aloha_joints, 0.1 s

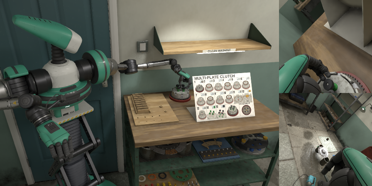R joints 112 71 -98 124 69 -63 48, 485 -202 278, 13 2 -99, 97 21 13, 5, tips 15 32 125, 16 61 126, 7 43 74, -10 40 66, -21 39 59. L joints -35 65 65 45 73 -57 -22, 169 874 103, -1 0 -100, -68 -74 0, 27, tips 15 -26 124, 23 -68 125, 7 -68 126, -10 -40 64, -21 -39 59. Torso joints 315. Base. Camera 1076 -389 801, -67 59 -44, 66 75 0
[-0.608, 1.141, 1.128, 0.780, 1.268, -0.999, -0.385, 0.28, 0.015, -0.026, 0.124, 0.023, -0.068, 0.125, 0.007, -0.068, 0.126, -0.010, -0.040, 0.064, -0.021, -0.039, 0.059, 1.961, 1.240, -1.703, 2.173, 1.205, -1.094, 0.831, 0.05, 0.015, 0.032, 0.125, 0.016, 0.061, 0.126, 0.007, 0.043, 0.074, -0.010, 0.040, 0.066, -0.021, 0.039, 0.059, 0.315, 0.000, 0.000, 0.000]

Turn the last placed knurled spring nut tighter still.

[-0.691, 1.106, 1.130, 0.916, 1.113, -0.968, -0.014, 0.28, 0.015, -0.026, 0.124, 0.023, -0.068, 0.125, 0.007, -0.068, 0.126, -0.010, -0.040, 0.066, -0.021, -0.039, 0.059, 1.960, 1.241, -1.703, 2.173, 1.205, -1.093, 0.831, 0.05, 0.015, 0.033, 0.125, 0.016, 0.061, 0.126, 0.006, 0.043, 0.074, -0.010, 0.040, 0.066, -0.021, 0.039, 0.059, 0.315, 0.000, 0.000, 0.000]
